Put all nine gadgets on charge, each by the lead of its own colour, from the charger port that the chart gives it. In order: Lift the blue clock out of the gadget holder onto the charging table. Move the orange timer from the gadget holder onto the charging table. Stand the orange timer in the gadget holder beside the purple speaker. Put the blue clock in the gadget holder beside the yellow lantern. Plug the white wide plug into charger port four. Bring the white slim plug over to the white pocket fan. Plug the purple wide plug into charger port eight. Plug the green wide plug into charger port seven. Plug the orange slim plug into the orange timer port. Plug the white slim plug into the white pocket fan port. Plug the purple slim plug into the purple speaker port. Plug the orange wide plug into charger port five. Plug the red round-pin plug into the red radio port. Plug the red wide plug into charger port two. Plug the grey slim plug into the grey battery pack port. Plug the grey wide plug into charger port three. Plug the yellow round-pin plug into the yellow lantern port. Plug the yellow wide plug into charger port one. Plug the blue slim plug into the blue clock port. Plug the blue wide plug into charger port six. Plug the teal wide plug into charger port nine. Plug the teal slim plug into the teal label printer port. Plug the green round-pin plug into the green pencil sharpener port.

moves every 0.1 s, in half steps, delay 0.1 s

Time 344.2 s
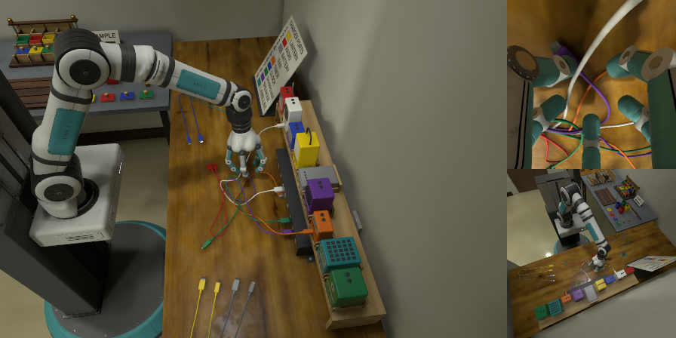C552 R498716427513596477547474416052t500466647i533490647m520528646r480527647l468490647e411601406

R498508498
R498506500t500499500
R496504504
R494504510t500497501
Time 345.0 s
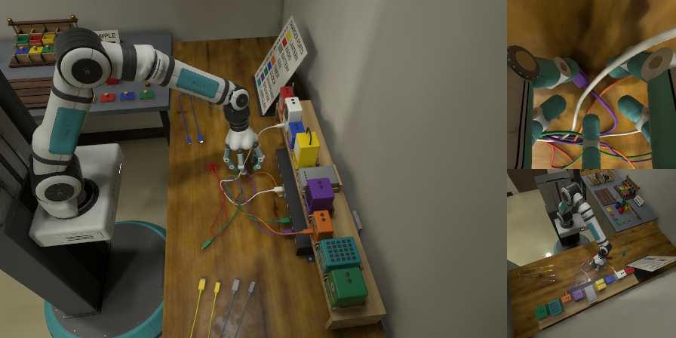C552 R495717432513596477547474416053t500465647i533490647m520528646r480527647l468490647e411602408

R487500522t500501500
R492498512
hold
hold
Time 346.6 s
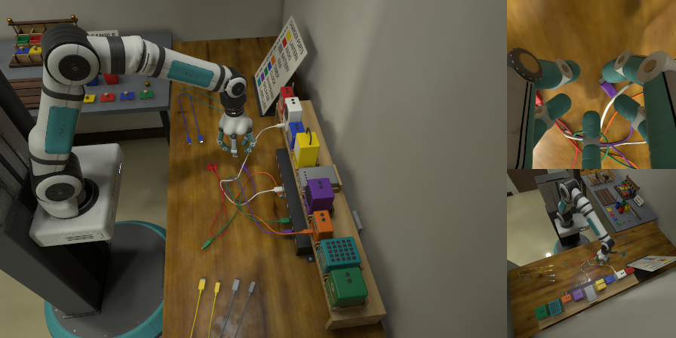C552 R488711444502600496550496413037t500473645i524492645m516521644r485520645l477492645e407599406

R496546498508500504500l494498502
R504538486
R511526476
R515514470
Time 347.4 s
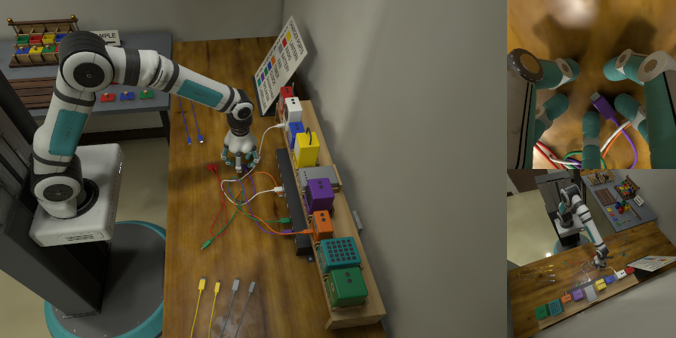C552 R492721437500600500550500413045t500469647i529491647m518525647r482525647l471490647e413602405

R504498490
R502498494
hold
hold
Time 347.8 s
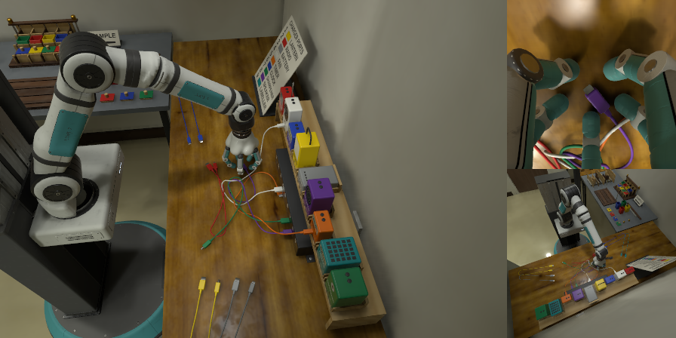C552 R493721435500600500550500413045t500469647i529491647m518525647r482525647l471490647e413602404

hold
Rt500504500i496501500m498497500r503497500l503501500
Rt500506500i495502500m497496500r503496500l505502500
Ri494502500m497496500r503496500
Rt500506500i494502500m497496500r503495500l505502500
Rt500505500i494502500m497496500r503495500l505502500
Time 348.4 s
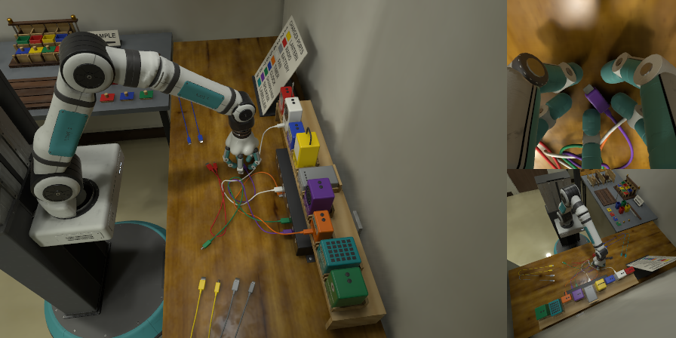C552 R493721436500600500550500413035t500475647i524492647m516521647r485521647l475492647e413602404

Rt500505500i494502500m497496500r504495500l505502500
Rt500506500i494502500m497496500r504495500l505502500
Rt500506500i494502500m499500500r501499500l506501500
Rt500506499i494502499r501500499l506501499
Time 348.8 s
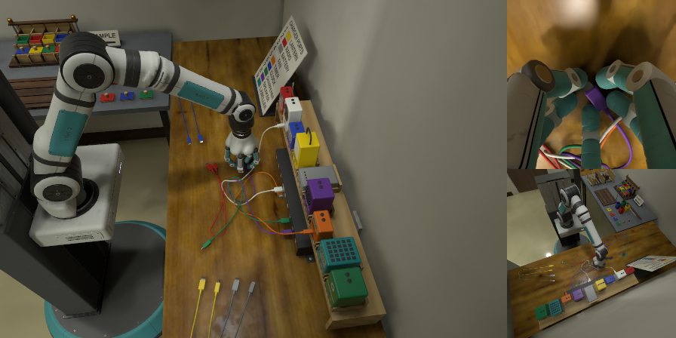C552 R493721435500600500550499413024t500482647i517495647m514517647r487516648l482494647e413602404

Rt500500499i494502499l506502499
Ri494502499l505502499
Ri499500500l504502500
Rl502501500
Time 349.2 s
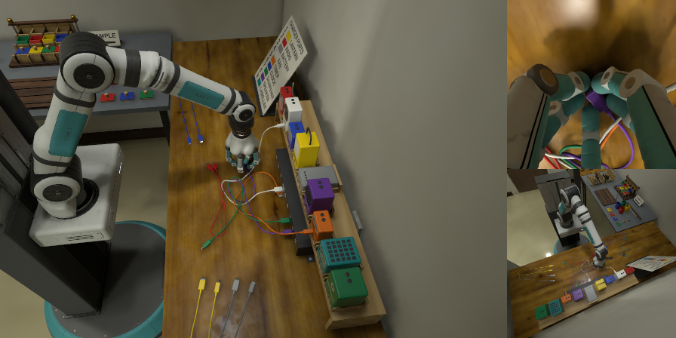C552 R493721436500600500550499413025t500483646i512496647m514518647r487517647l487496647e413602404

Rt500503499i495502497m496496498r504495498l504501498
Rt500506497i491503495m494493496r506492496l507502495
Rr506493496
hold
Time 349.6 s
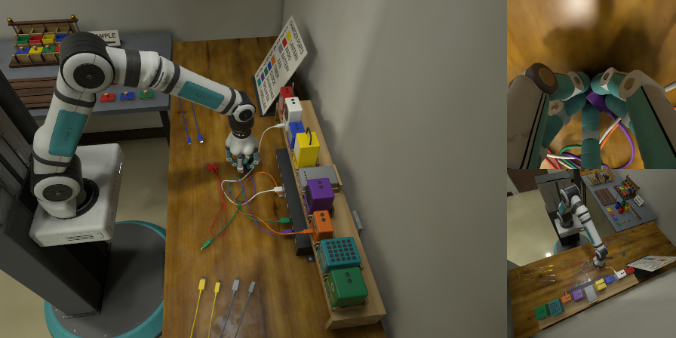C552 R493721436500600500550500413017t500487644i512497647m512514646r488513646l488496646e413602404

hold
Rt500501500
hold
hold
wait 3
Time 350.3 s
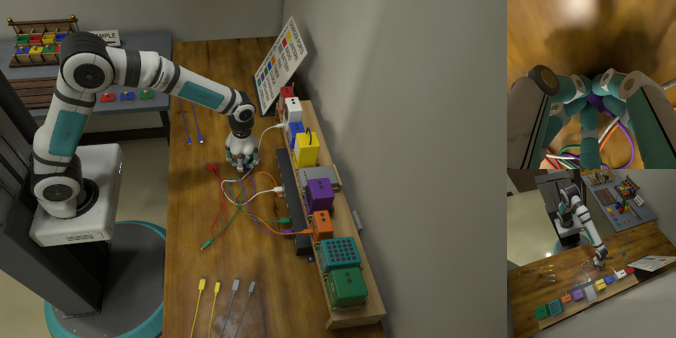C552 R493721436500600500550500413017t500487644i512497647m512514645r488513646l488496646e413602404

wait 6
R496498502
R494496506
R490496514
R486498520
R483498526
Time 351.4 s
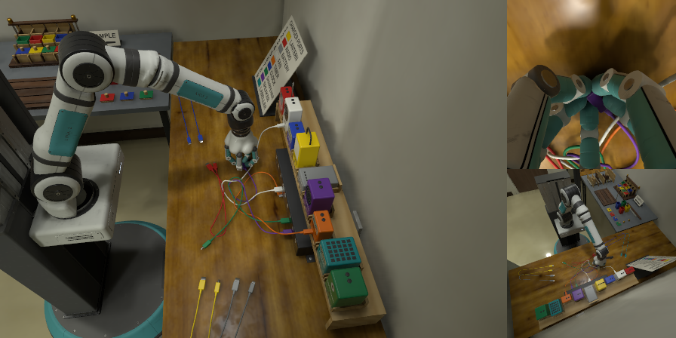C552 R492721438500600500550499413017t500487644i512497647m512514645r488513646l488497646e412602405

R483498528
R483498528
R483498524
R490498514
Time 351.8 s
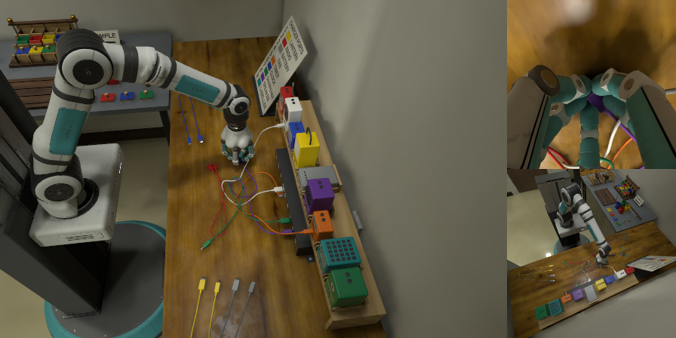C552 R488721444500600500550499413017t500487644i512497647m512514645r488513646l488497646e411602407

R496498502
hold
hold
R494498506
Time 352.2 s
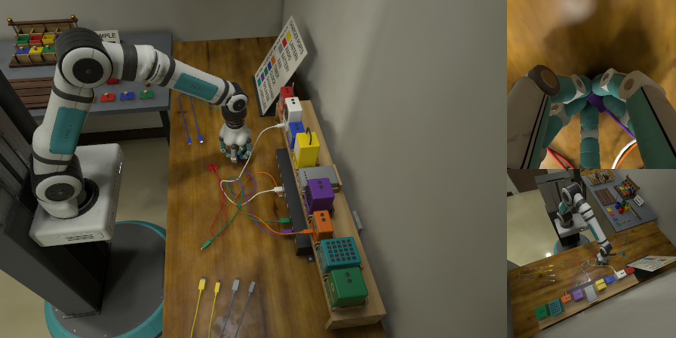C552 R487721445500600500550499413017t500487644i512497647m512514645r488513646l488497646e411602407

R488498516
R481498530
R477498537
R475498541
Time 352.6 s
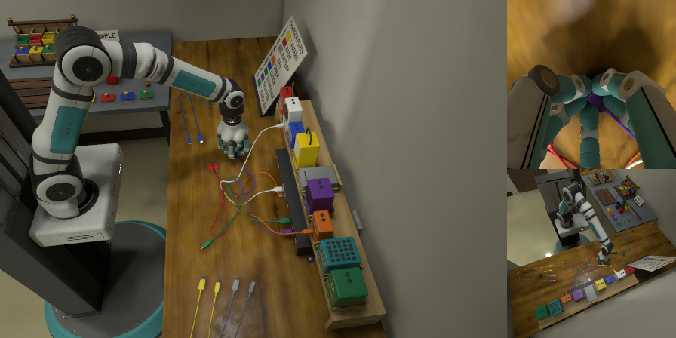C552 R484721451500600500550499413017t500487644i512497647m512514645r488513646l488497646e410602409

R473498541
R477498535
R483498526
R488498518
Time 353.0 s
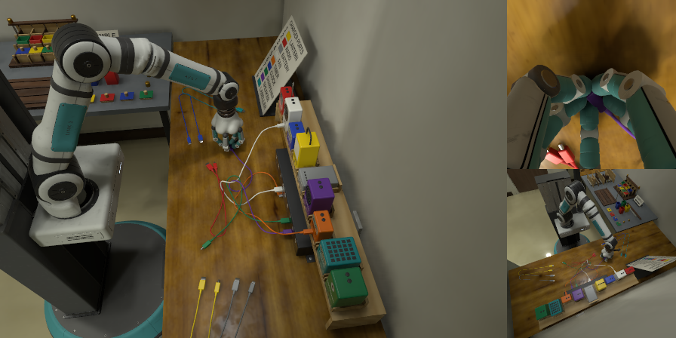C552 R479721459500600499550499413017t500487644i512497647m512514645r488513646l488497646e408602412

R492498510
hold
hold
hold
Ri496501498m498498499r503498499l503501499
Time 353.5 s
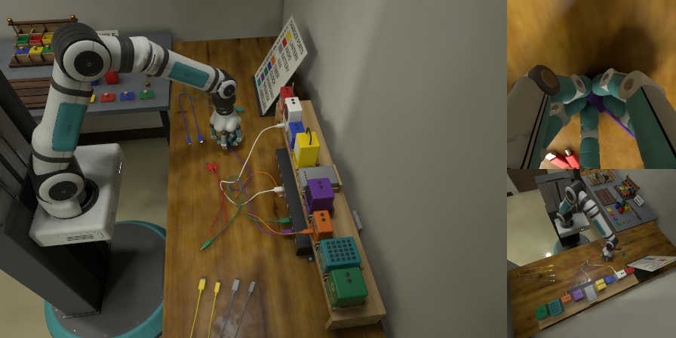C552 R478721461500600500550499413017t500487644i512497647m512514645r488513646l488497646e408602413

Rt500499500i499500500m500499500r500499500l501500500
Ri501500500m500501500r500501500l499500500
Rt500499500m500501500r500501500
Rt500499500i501500499m500502499r500501499l499500499
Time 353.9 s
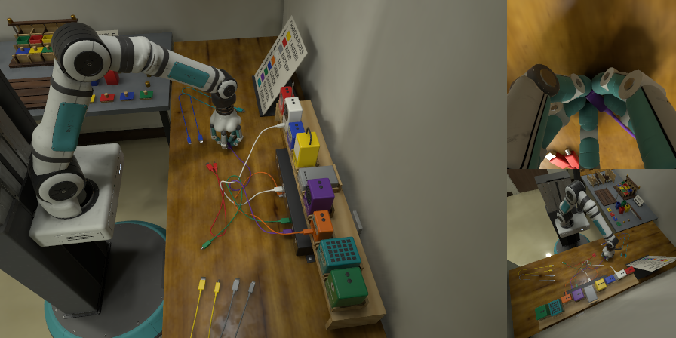C552 R478721461500600500550500413019t500487644i513496647m513515646r487514646l486496646e408602413

Rt500498500i501499500m500502500r499501500l499499500
Rt500495500i505498500m503505500r497505500l495498500
Rt500494501i508497500m503506500r498506500l493497500
Rt500494502m502505501l493498501
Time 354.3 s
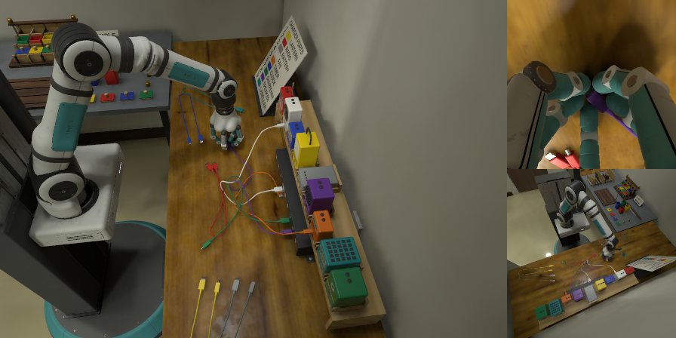C552 R478721461500600500550500413027t500482645i517495646m515518645r485517646l483495646e408602413

Rt500496502m500502501r501502501
Rt500494501i505498500m501503501r499503501l495498501
Rm500502500
Rm500501500r500501500
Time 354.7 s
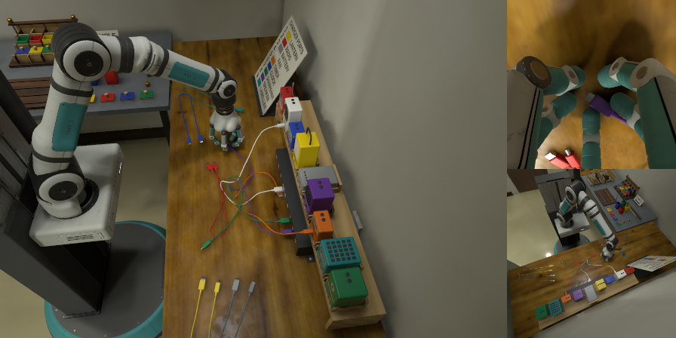C552 R478721461500600500550500413036t500475646i523493646m516522646r484521647l477493647e408602413

Rm499499500
R498496498t500497500i503499500m501500500r499501500l497499500
Rr499501500
R498488498t500496500i504499500m502502500r498503500l496499500
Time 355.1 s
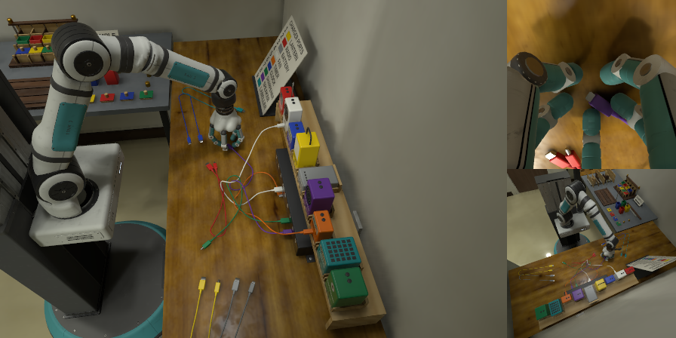C552 R478720461500600500550500413039t500472646i526492646m516522646r484522647l474492647e408602413

R498478498t500497500i504499500m502503500r498503500l496499500
R502470496t500497500r498503500l497499500
R506466488498500498500t500496500i504498500m502504500r497504500l496498500
R508464484494500498500m502503500
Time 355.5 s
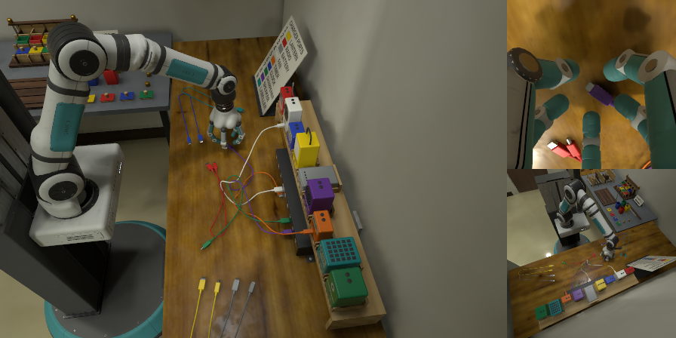C552 R479714459501600499550498413048t500468646i530490646m519526646r481526647l470490647e406600411

R506464482494500498500
R508466482494500496500
R508464482494500496500i501500500l499500500
R506472486496500498500
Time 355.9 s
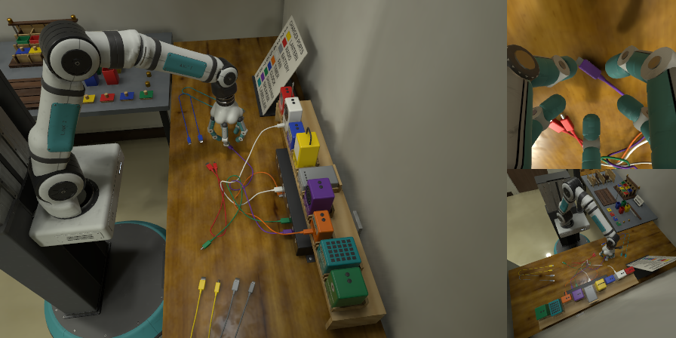C552 R481708456503600495549494413052t500466646i532489646m520527646r480528647l468489647e403599409

R502486492
hold
hold
R500522496504474502500t500501500i499501500m499499500r501498500l502501500
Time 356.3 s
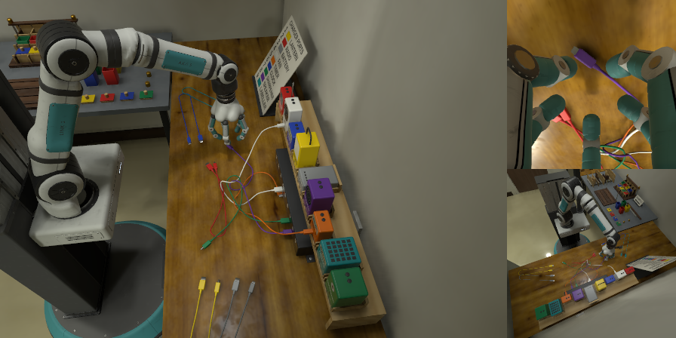C552 R482706456503600494549493413052t500466646i532489646m520527646r480528647l468489647e403598409

R502544494506452504500t500504500i496502500m497496500r503496500l505502500
R502546494504464504500r503496500l505502500
R500536496t500504500i496501500m497496500r503496500l505502500
R500524496t500504500i496501500m497496500r503496500l505502500
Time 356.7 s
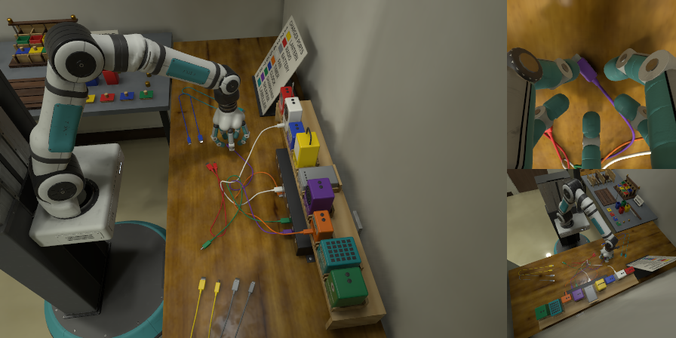C552 R482715455502600497569497427043t500470646i529491646m517524646r483524647l472491647e407600410

R500514496t500504500i496501500m497496500r503496500
R500508498t500502500i498500500m499499500r501499500l501500500
R498506498t500507497i490503496m494491496r507491495l511503495
R498506498t500501500i499500500m499499500r501499500l501500500
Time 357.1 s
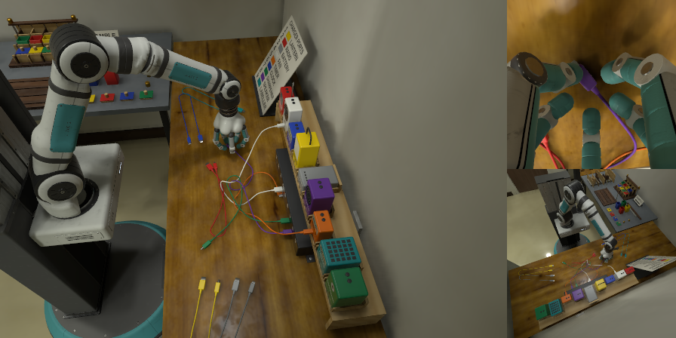C552 R483718455502600497568497427033t500475646i524492646m514519646r486519646l477493646e408601411

R498506498t500502499i496501498m498497498r503496498l505501498
R498504498t500508497i489504495m493491495r507491495l511504495
Rt500499500i500500501m500500501r499500500l499500500
Rt500497503i504499503m503505503r496505503l494498503
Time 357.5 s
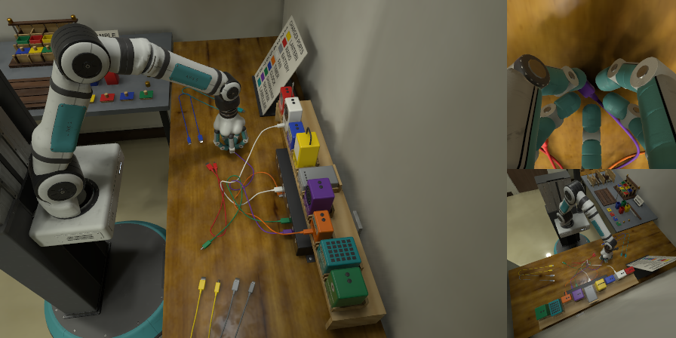C552 R482719455502600497568497427017t500481644i516495643m509513643r491512642l486495643e408601411

Rt500494503l491497504
hold
hold
R498500498
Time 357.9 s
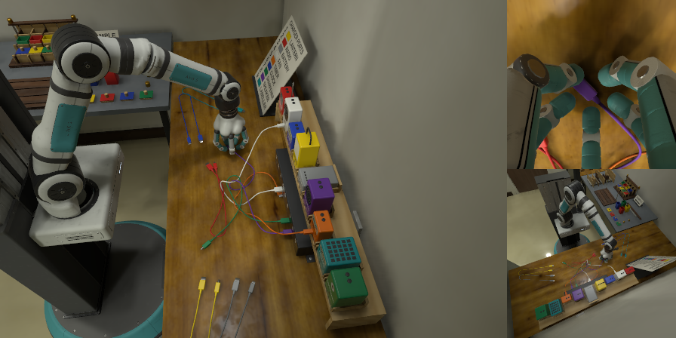C552 R482719455502600497568497427033t500475647i523493647m514520647r486520647l477493647e408601411

hold
R500500500
hold
hold
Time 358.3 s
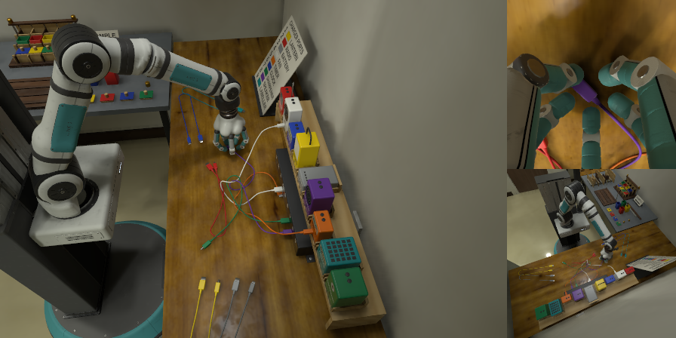C552 R483720455502600497568497427033t500475647i523493647m514520647r486520647l477493647e409602411

R498498498
hold
R498500498
hold
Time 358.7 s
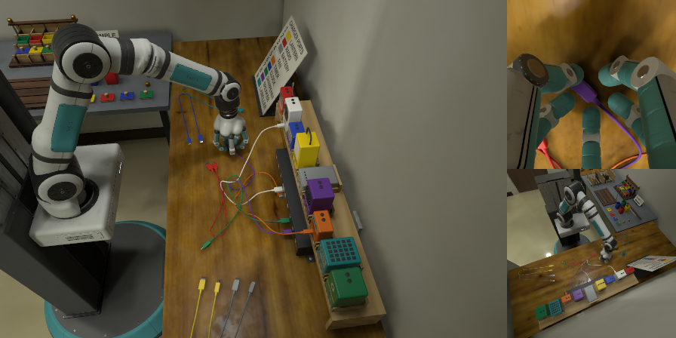C552 R483720455502600497568497427033t500475647i523493647m514520647r486520647l477493647e409601411

R498500498
hold
hold
hold
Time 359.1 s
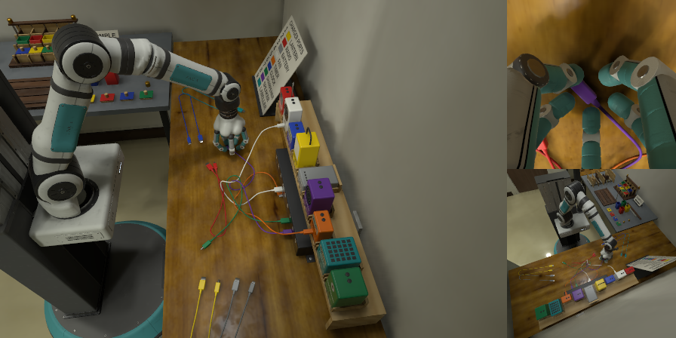C552 R482720455502600497568497427033t500475646i523493647m514520647r486520647l477493647e409602411

R498500500
R496502500t500501500
hold
hold
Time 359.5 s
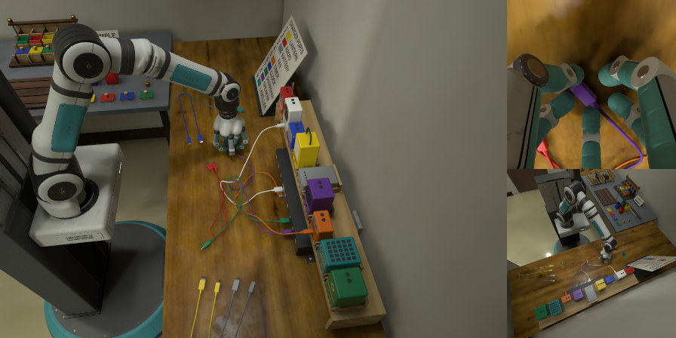C552 R482721455502600497568497427033t500476646i523493647m514520647r485520647l477493647e409602411

hold
Rt500499500
hold
R500496498
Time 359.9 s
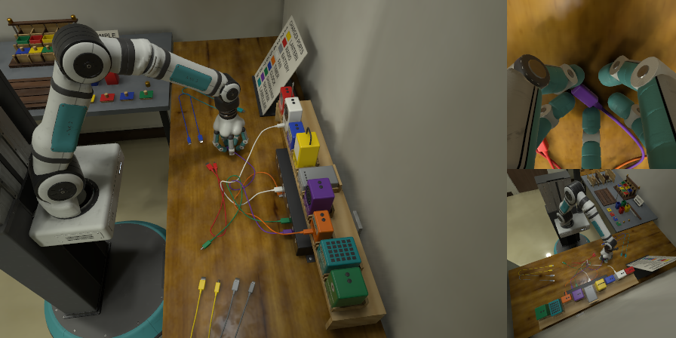C552 R482721455502600497568497427033t500475646i523493647m514520647r485520647l477493647e409602411

R500490498
R498484498
R498480498
R498482498
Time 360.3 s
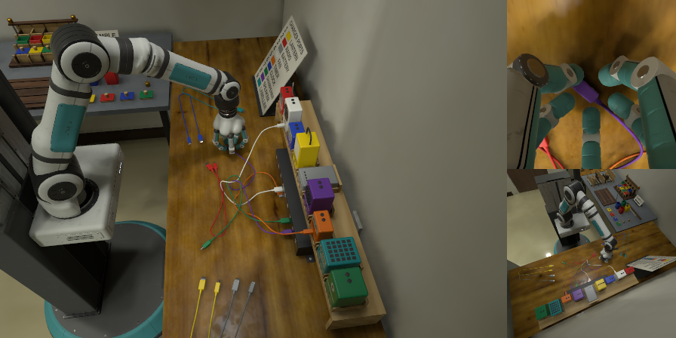C552 R482718455502600497568497427033t500475646i523493647m514520647r485520647l477493647e408601411

R500488498
R500494498
hold
hold
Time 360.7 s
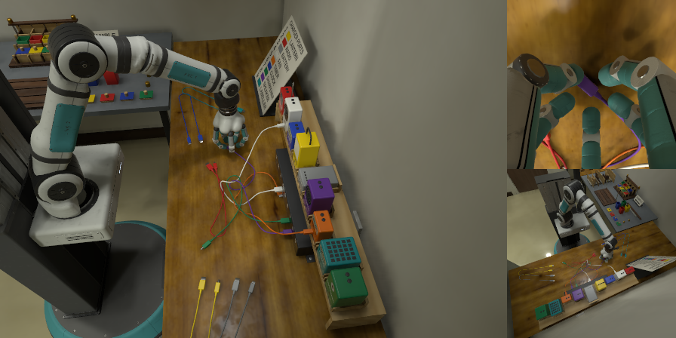C552 R482717455502600497568497427033t500475646i523493647m514520647r485520647l477493647e407601410

R502496488500488498500
R505496478500478500500
R502502482500484500500
R500510492500494500500
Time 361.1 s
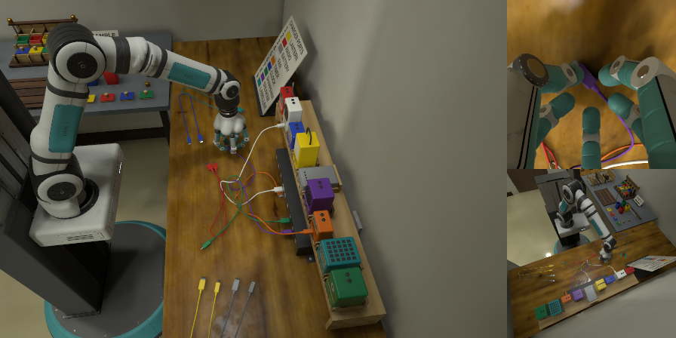C552 R483717452503600497576496435033t500475646i523493647m514520647r485520647l477493647e407600409

R498510498
R498508498
R498508498
R500506498
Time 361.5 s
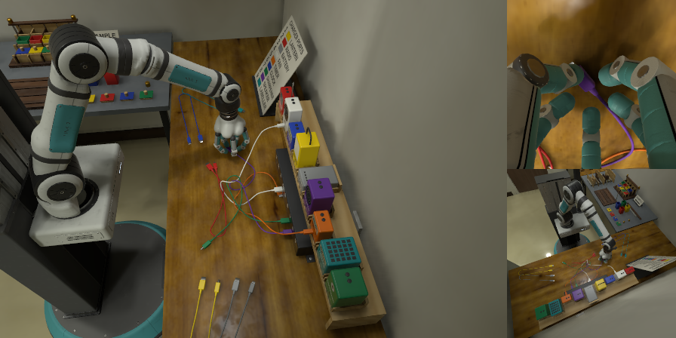C552 R483719452503600497576496435033t500475646i523493647m514520647r485520647l477493647e408601410

R500506498
hold
Rt500499501
hold
Rt500499502
R498504498
R498504500t500498502
hold
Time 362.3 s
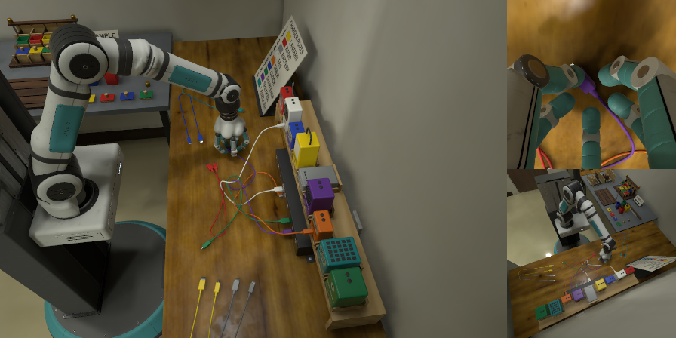C552 R483719452502600498576497435032t500477646i523493647m514520647r485520647l477493647e408601410

hold
R498506500
R496506500t500496502
hold
Rt500494502
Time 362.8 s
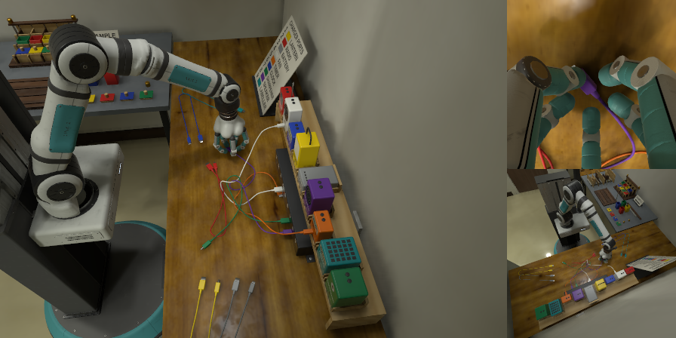C552 R483719453502600498576497435031t500478646i523493647m514520647r485520647l477493647e408601410

hold
Rt500493503
hold
Rt500493503
